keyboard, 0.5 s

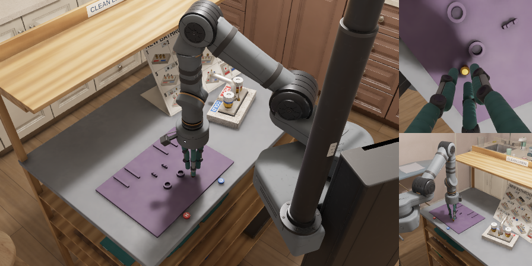R -17 1022 890, 0 100 0, -89 0 45, 24. Base. Camera 1072, 0 70 72, 100 0 0

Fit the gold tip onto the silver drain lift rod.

> f24 s1 e4 x18
